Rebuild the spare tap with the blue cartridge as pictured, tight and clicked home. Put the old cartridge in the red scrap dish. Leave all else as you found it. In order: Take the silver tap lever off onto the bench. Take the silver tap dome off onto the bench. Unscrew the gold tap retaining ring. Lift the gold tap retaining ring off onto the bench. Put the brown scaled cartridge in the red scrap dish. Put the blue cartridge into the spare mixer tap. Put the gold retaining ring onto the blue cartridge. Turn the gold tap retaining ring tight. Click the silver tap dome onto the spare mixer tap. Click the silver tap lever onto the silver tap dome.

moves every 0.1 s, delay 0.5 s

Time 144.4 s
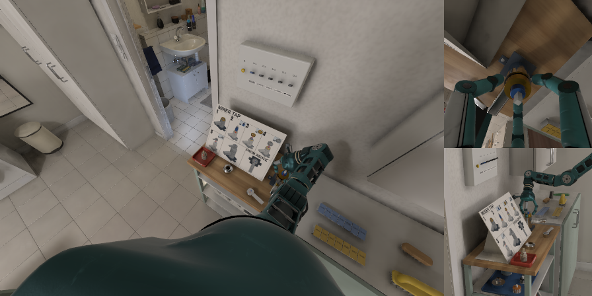C553 R583685340500600500587500451057t500463653i532518652m469518652e552624284

Rt500501500i499499500m501499500
Rt500507498i492495497m508496498
Rt500512496i486492494m514492495
R500500500500503500500t500514495i484491493m516491493
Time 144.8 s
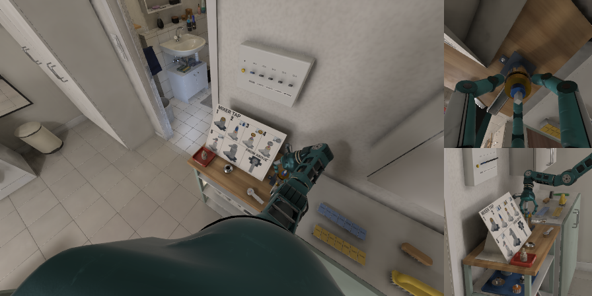C553 R583685340500600500587500451054t500465653i531518653m469518652e553624284

R500500500500521500500t500511496i486492495m514492495
R501500500500541500500t500510497i488493496m512493496
R500500500500550500500t500509497i489494496m511494496
R500500500500551499500t500508497i490494496
R500500500500551499500t500508498i491495497m510494497
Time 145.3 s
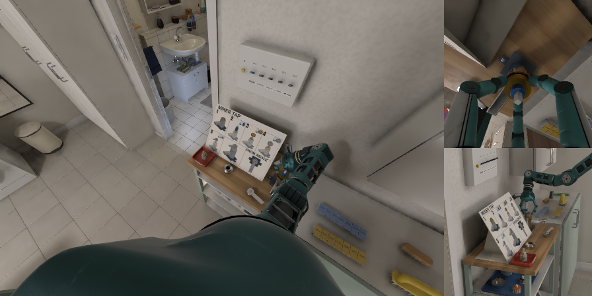C553 R583685340500600500587500450043t500470652i526515652m474515652e552624284

R500500500501551500500t500507498i492495497m509495497
R500500500501552500500
R500500500500548499500t500506498i493496498m508495497
R500500501500530499500t500505498m507496497
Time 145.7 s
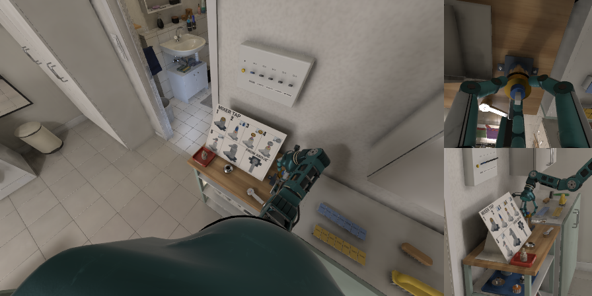C553 R583685340500600499544500410043t500470652i525515652m474515652e547632278

Ri494497498
R500500500500502500500t500504499i494497498m506496498
Rt500505499i493496498m507496498
Rt500506498i492496497m509495497
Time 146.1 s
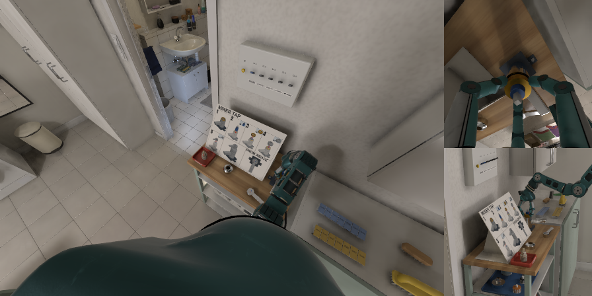C553 R583685340500600500470500405043t500470652i526515652m473515652e538639273

Rt500505499i494497498m507496498
R500500500500499500500t500501499i498499499m502499499
R500500500500498500500t500499500i501500500m499500500
R500500500500492500500t500498500i501501500m499501500
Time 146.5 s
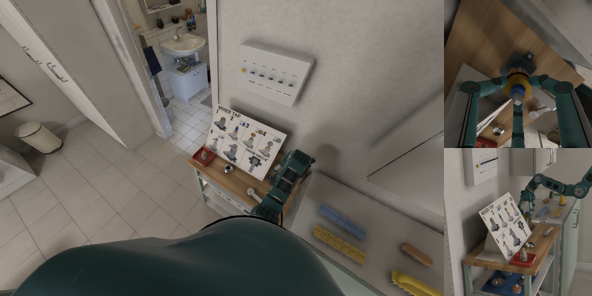C553 R583685340500600500453501412044t500470652i526515652m473515652e535640273

R500500500500483500500t500498500i502501500m498501500
R500501500499470500500t500497500i502501500m498501500
R500501500499459501500t500495500i504502500m496502500
R500500500500455501500m498501500
R501500500501453500500m498501500
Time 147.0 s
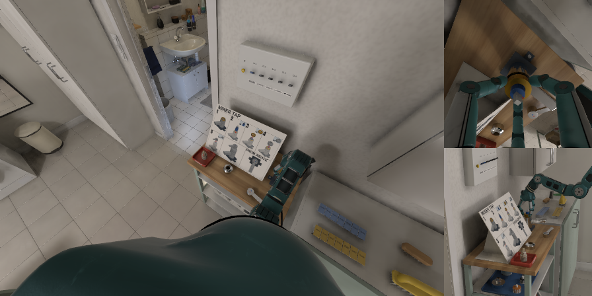C553 R583685340500600500455501410046t500469652i527516652m472516652e535640273

R501500500501453500500
R500499500500453501500
R500499500500454501500
R501499501500457500500
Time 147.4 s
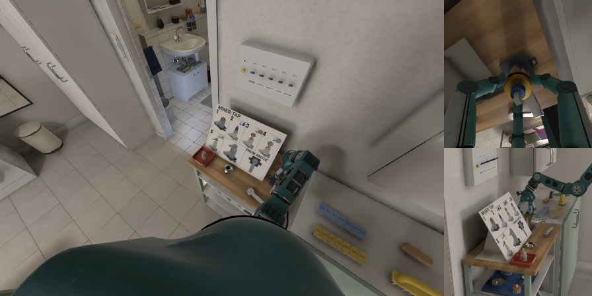C553 R583685340500600499503499400054t500465652i530517652m469518652e539638274

R500500501500473500500
hold
hold
R500499500500500500500
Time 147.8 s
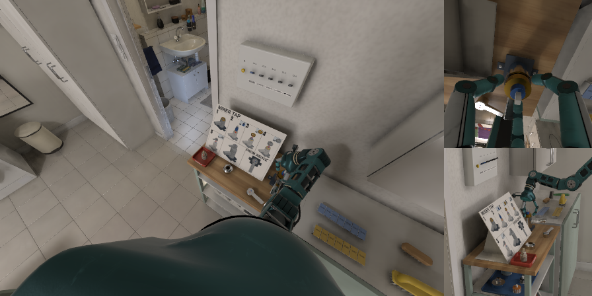C553 R583685340500600500567500425057t500463652i532518652m468518652e547631279

hold
hold
Rt500503500i498499500m502499500
Rt500505500i496498500m504498500
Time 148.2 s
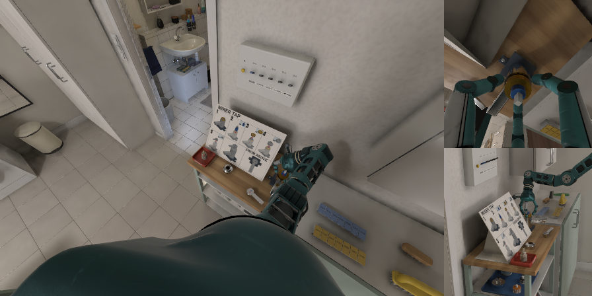C553 R583685340500600500587500451057t500463652i532518652m468518652e552624284

Rt500505500
Rt500504500i496498500m504498500
Rt500503499i496498499m504498499
Rt500510497i488493496m512493496
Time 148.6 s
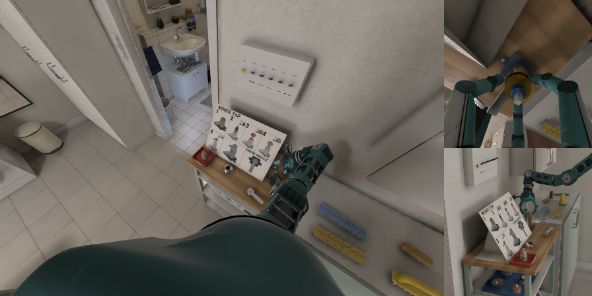C553 R583685340500600500587500451057t500463652i532518652m468518652e553624284

R500500500500504500500t500515495i481489492m519489492
R501500500500521500500
R501500499500540500500t500512496i485491494m515491494
R500500499500550499500t500509496i488493495m513493495
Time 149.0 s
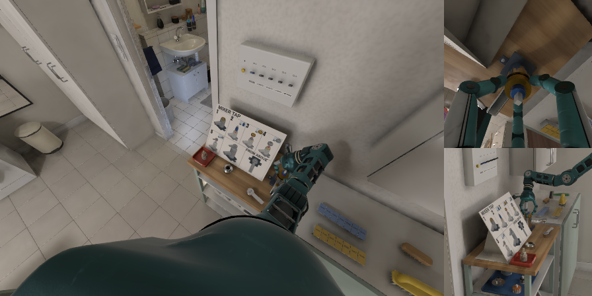C553 R583685340500600500587500451047t500469652i527516652m472516652e553624284

R500500499500552499500t500508497i490494496m510494496
R500500500500552500500t500507498i492495497m509495497
R500500500500552500500
R500500500500551499500i491495497
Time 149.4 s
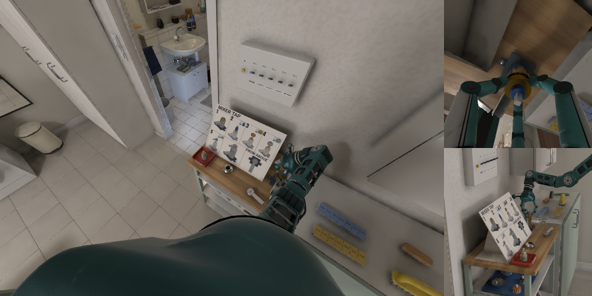C553 R583685340500600500575500434042t500471652i525515652m474515652e551626282

R500500500500548499500
R500499500501530500500
Rt500506498i492496497m508495497
Rt500505498i493496497m507495497
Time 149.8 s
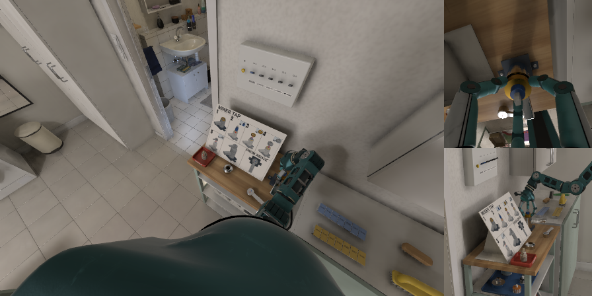C553 R583685340499600500507500400043t500471652i526515652m473515652e542637275

Rm507496498
Rt500503499i495497498m505497498
Rt500501500i498499500m502499500
R500500500499498500500t500499500i501500500m499500500
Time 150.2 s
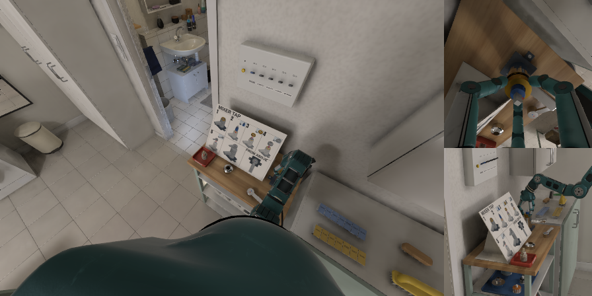C553 R584685340500600501453500412043t500471652i526515652m473515652e536640273

R500500500500492500500t500499500
R500500500500483500500t500498500i501501500m499501500
R500501500500470500500t500498500i502501500m498501500
R500501500500459500500t500495500i504502500m496502500
R500500500500455500500
